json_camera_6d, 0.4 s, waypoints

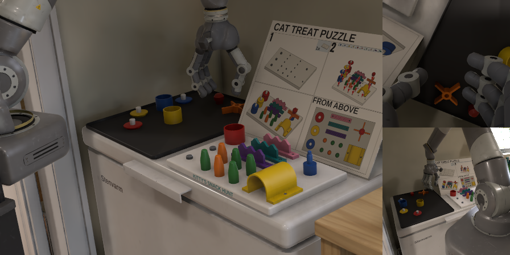R 79 -107 1660, 9 94 34, -89 -8 46, 57, tips 0 -41 176, 30 39 178, 0 39 178, -30 39 178. Base. Camera 591, -9 -93 -35
{"arm": {"position": [0.079, -0.107, 1.660], "rotation": [-0.455, 0.343, -0.822, -0.886, -0.081, 0.456], "gripper": 0.057, "thumb": [0.000, -0.041, 0.176], "index": [0.030, 0.039, 0.178], "middle": [0.000, 0.039, 0.178], "ring": [-0.030, 0.039, 0.178]}, "base": [0.000, 0.000, 0.000]}

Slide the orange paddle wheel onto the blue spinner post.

{"arm": {"position": [0.111, -0.131, 1.751], "rotation": [-0.474, 0.348, -0.809, -0.876, -0.089, 0.475], "gripper": 0.057, "thumb": [0.000, -0.041, 0.176], "index": [0.030, 0.040, 0.178], "middle": [0.000, 0.040, 0.178], "ring": [-0.030, 0.039, 0.178]}, "base": [0.000, 0.000, 0.000]}
